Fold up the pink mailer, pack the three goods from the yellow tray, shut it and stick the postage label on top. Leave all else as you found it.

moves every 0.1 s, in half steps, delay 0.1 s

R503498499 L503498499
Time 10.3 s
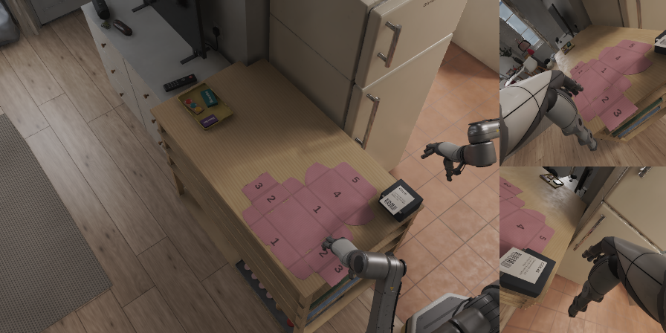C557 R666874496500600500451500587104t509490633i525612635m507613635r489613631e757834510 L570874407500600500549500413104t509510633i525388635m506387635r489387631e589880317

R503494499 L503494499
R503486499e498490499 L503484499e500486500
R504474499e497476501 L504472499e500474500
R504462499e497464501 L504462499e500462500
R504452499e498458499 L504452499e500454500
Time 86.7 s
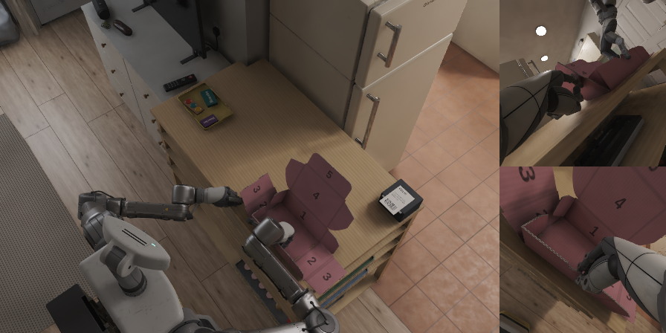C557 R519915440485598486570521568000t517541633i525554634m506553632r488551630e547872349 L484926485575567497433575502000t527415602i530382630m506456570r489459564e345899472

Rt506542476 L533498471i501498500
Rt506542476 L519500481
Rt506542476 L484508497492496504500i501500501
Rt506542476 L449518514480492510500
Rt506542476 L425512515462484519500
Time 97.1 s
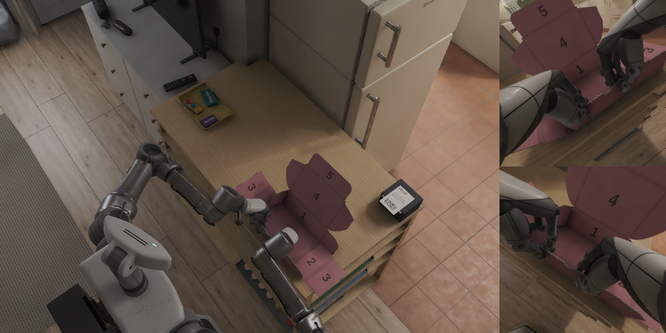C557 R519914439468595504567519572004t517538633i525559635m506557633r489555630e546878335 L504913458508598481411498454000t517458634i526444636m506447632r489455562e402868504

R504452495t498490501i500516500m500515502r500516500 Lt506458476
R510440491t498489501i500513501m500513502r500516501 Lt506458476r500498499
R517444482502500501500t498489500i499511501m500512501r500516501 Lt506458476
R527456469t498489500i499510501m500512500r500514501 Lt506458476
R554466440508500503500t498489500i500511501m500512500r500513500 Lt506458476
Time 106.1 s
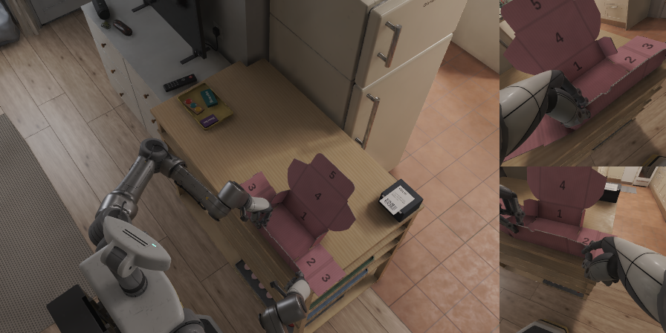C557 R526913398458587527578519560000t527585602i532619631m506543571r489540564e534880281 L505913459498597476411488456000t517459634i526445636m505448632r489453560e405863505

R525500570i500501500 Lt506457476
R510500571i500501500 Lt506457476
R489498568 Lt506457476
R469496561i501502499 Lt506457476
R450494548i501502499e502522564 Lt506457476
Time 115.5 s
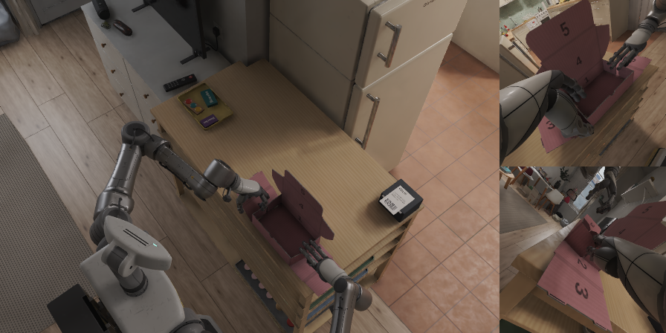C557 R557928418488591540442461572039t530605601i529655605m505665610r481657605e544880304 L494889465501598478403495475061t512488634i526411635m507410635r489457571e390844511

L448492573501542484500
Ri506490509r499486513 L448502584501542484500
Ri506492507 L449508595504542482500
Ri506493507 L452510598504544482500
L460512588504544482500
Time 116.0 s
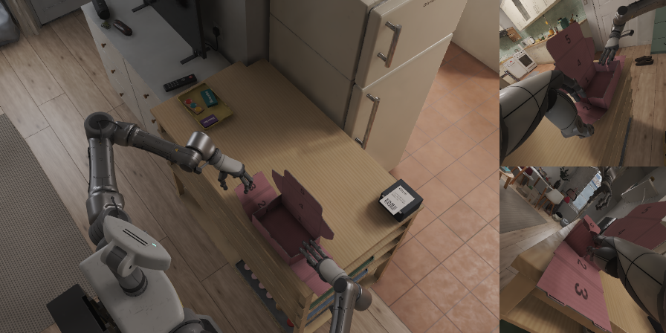C557 R557928419488591540442461572038t530605601i529654606m505665610r481656606e544880304 L480888486508598480402511515061t512488634i526410636m507410635r489457571e364829509

Ri506493507 L469516572503542484500
Ri506493507r500487513 L483526556503540484500
L501540547503540486500
L515558543505538487500
Rr500487513 L528572543505536487500e573574508
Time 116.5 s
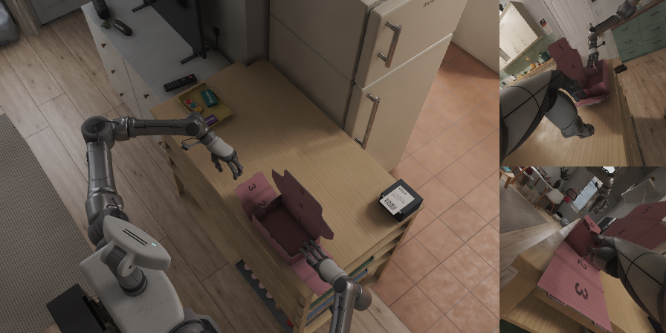C557 R557928419488591540442461572039t530605601i529654605m505665610r481657605e544880304 L474894506517596478418526551061t512488634i526410636m507410635r489457571e364837509

Ri506494507r499487512 L531574540504532489500
L531566534503526491500
Ri506493507 L524548523503518492500
Ri506491509r500489510 L513526511503510497500
R498518495r500489510 L503510503
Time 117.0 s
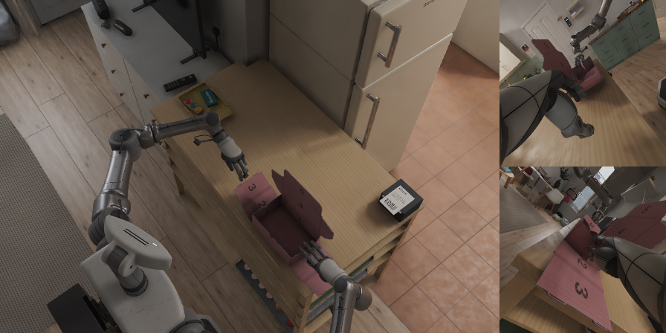C557 R558928419488591540442461572040t530605601i529657603m505665610r480654608e544880304 L481911516521594474438533571061t512488634i526410636m507410635r489457571e383854509

hold
Ri505492508r501490509
Rr501491508
hold
Rr501492508 L504500493498502499500
L511500485495506496500
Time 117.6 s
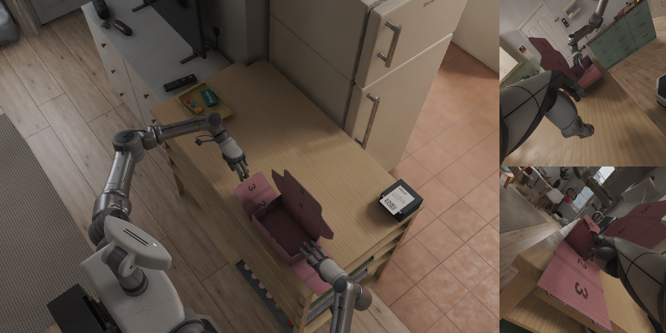C557 R557928418488591539443461572039t530605601i529655604m505665610r480653609e544880304 L481913517521595475439533572061t512488634i526410636m507410635r489457571e384855509

Rr501493507 L520498477494508494500
Rr501494507 L527490469492506493500
Rr501494506 L531480460488504492500e520510496
Ri504492508r501495506 L532470456485502489500e516508497
Rr501494506 L535466453482500485500e514512496
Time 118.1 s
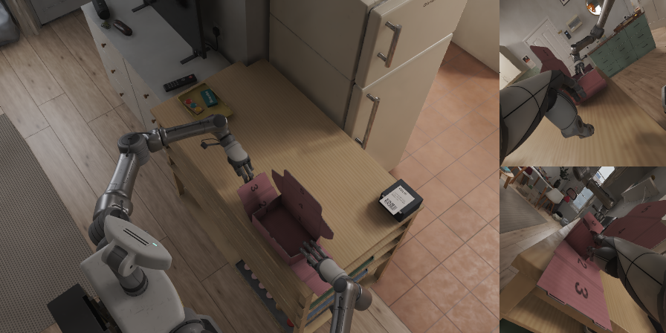C557 R558928418488591539443461572039t530605601i530655604m505665610r481655607e544880304 L488910508526590466445543572061t512488634i526410636m507411635r489457571e389858508

Rr501495506 L538468450482500485500
Rr501494506 L535472453483500488500m500499500
Ri504492509 L531480458488500492500
Rr500494506 L524486468494500494500
hold
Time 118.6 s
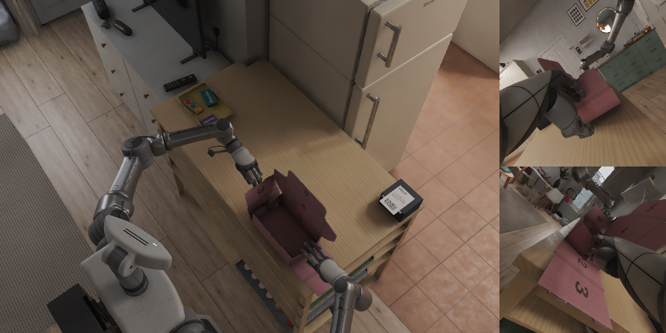C557 R558928418488591539443461572039t530605601i529655604m505665610r481655607e544879304 L498902496535582454451558565061t512488634i526410636m507411635r489457571e391862507

Lm500498500
Rr500497504
hold
R499514496494498492500r500497503
R499514497498498487500r500497503
R501514498501498485500 Lm501500501
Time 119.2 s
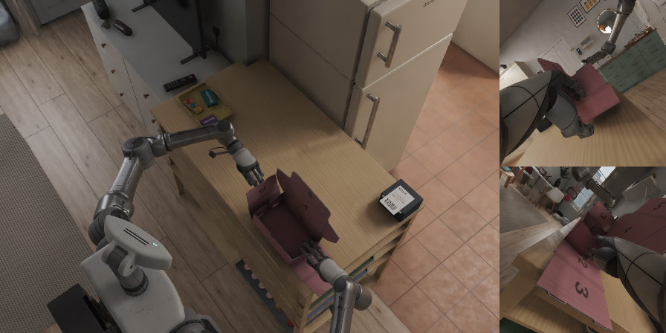C557 R558928418489592539443462573039t530605601i529655605m505665610r481656606e545879304 L499902495535581453451559565062t512488634i526410636m507409635r489457571e392863507

R501512498501498484500
R501510498501498484500 Lm500501500
R501510498503498484500r499499501
R501510498503498486500r499500500
Ri506491509r500502498
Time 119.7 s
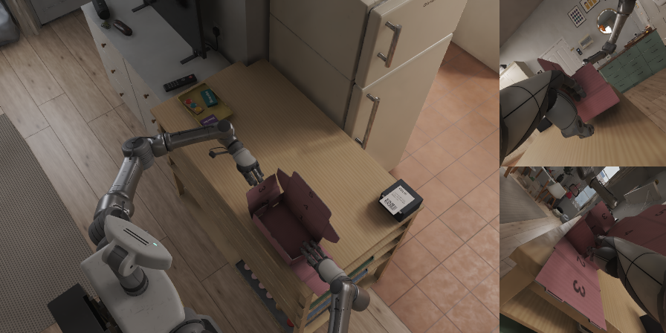C557 R559928419496590543440463571039t530605601i528655604m505665610r481654608e544880302 L499902495535581453451559565062t512488634i526410636m507410636r489457571e392863507

Rr500503497
Ri507491509
Ri507492508
hold
hold
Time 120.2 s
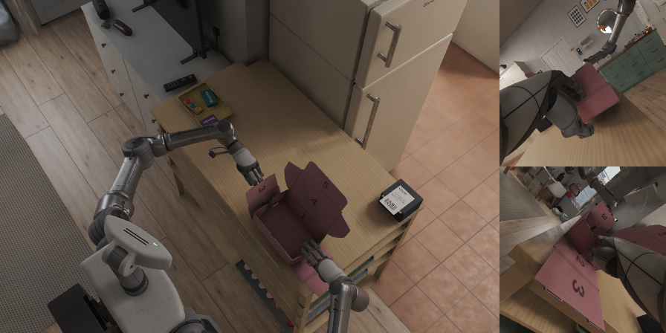C557 R559928420498590544439463571039t530605601i528655605m505665610r481656606e543880302 L499902495535581453451559565061t512488634i526410636m507411635r489457571e392863507

R496516499502496494500i508492508 L486494516508498507500t500497500i500503500m500503500
R495518502507494498500 L472490533516498514500t501494500i500506500m500507500
R494520504508492501500i508492508 L472482533520500515500t501491500i500510500m500510500
R494518506508494501500e494516519 L483474526524500517500t502489500i500511500m500511500
R494518506506494500500r500501499e494512517 L492458518527500520500t502489500i500511500m500511500
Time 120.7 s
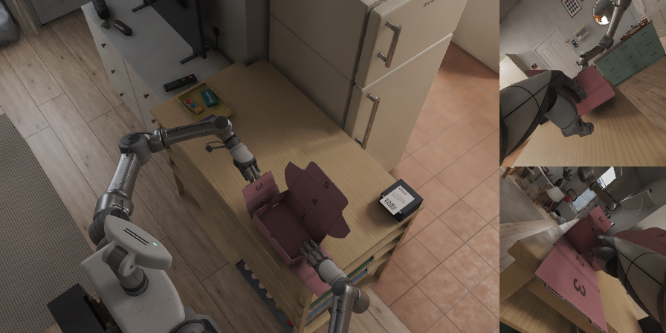C557 R559929421494587549439458567039t530605601i529655605m505665610r481656606e542883304 L494900501529588462447548570050t513483634i526416636m507417635r489457571e389857509

R492518504506494500500e494516517 L500444513528500522500t502490500i500511500m500511500
R492516504506494500500 L512454502528500522500t502490500i500506500m500505500
R494516504507496498500r500499501 L525472488527500520500t501496500i500506500m500505500e542452506
R494516504505496498500 L539484471523500518500t501496500
R495516502505496498500i506493507 L553492457520500515500t500495498i499505499m500505499r500500499
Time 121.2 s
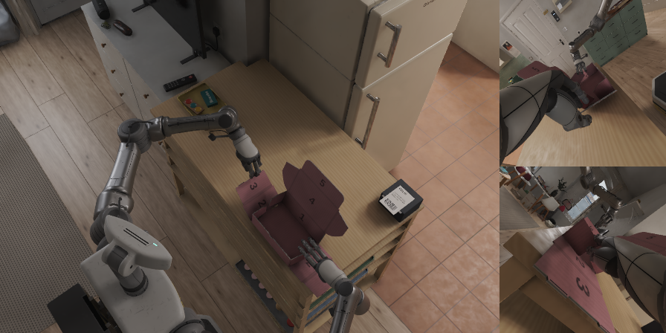C557 R557930424487582556440449561039t530605601i530655605m505665610r481658603e540887307 L495891504511598486440518578022t515468634i526430636m507430635r489457571e393841511

R495514502505496498500r500498501 L562508447514500513500t500499500i500501500m500501500r500499500
R495514502503496499500r500499500 L565526444508500509500r500500501
R496514501501496496500r500498501 L566546442504500508500t500502501r500500501e582520482
Rr501500500 L563556445501502509500
Rr500501500 L543544460
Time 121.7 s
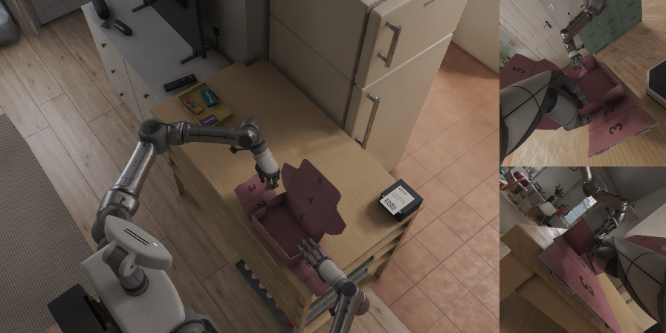C557 R556931425483579559441444558039t530605601i530655604m505665610r481657604e539890310 L511896491498600497439501579018t516467634i526432636m507433635r489457572e413841509

Ri505492508 L520526477500500500500
R495508496r500499501 L504512493
Rr500497504 L499502497
Rr500497503 L498498499500500500500
Ri506493508r500498503
